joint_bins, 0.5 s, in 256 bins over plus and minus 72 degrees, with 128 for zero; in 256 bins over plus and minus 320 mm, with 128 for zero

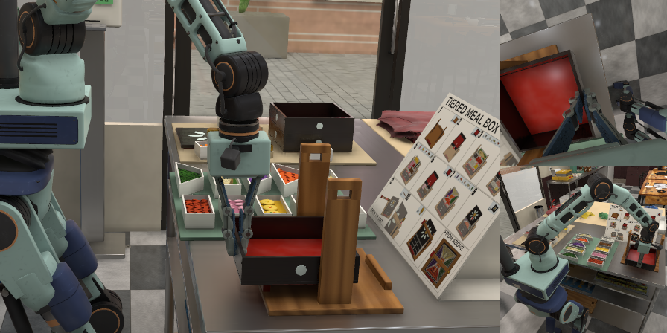R joints 59 48 6 85 -4 46 -142, 367 -463 74, 3 1 -100, -100 0 -3, 6. Torso joints 378. Base. Camera 201 -1730 578, 14 95 -28, 99 -13 5

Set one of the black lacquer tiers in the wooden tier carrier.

121 137 128 113 127 135 134 0 128 128 128 128
